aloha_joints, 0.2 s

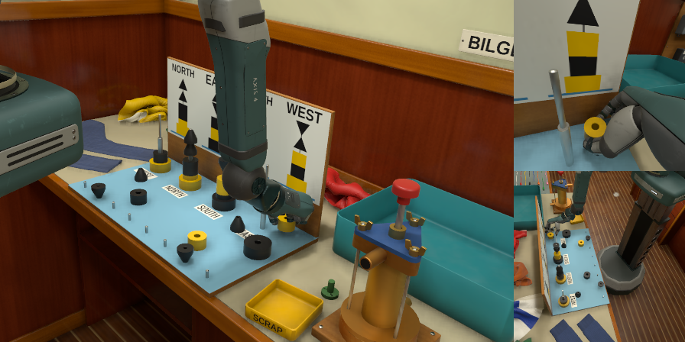R joints 20 80 93 -43 50, 628 -165 865, 49 31 -82, 54 -84 0, 19, tips 15 23 124, 15 71 125, 6 44 69. Torso joints 868. Camera -267 -483 1400, 83 37 -41, 43 -90 6
[0.343, 1.395, 1.629, -0.745, 0.864, 0.20, 0.015, 0.023, 0.124, 0.015, 0.071, 0.125, 0.006, 0.044, 0.069, 0.868]

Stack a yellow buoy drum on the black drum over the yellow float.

[0.343, 1.264, 1.741, -0.726, 0.864, 0.04, 0.016, 0.035, 0.122, 0.016, 0.060, 0.123, 0.006, 0.044, 0.066, 0.868]
